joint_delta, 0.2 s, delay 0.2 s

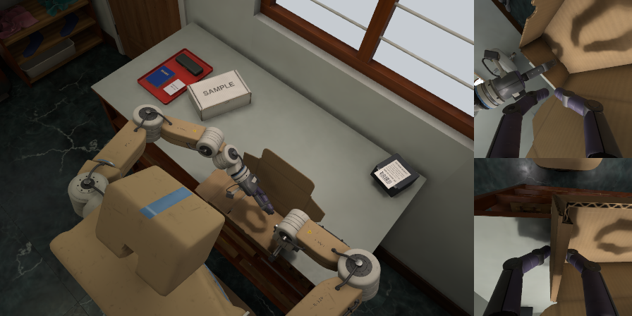R joints 94 16 -111 108 -65 -20 90, 402 -125 32, 29 7 -95, -1 100 7, 4, tips 0 -9 144, 0 11 145. L joints 80 27 -93 95 -32 7 30, 419 -28 121, 6 -80 -60, 61 50 -61, 8, tips 0 10 145, 0 -14 145. Torso joints 500. Base. Camera -29 -242 1227, 40 33 -85, 67 -74 2

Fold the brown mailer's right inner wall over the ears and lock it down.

R499500499499501499499497t500515492i500479490 L404409567376560528637506t500505501i500499501
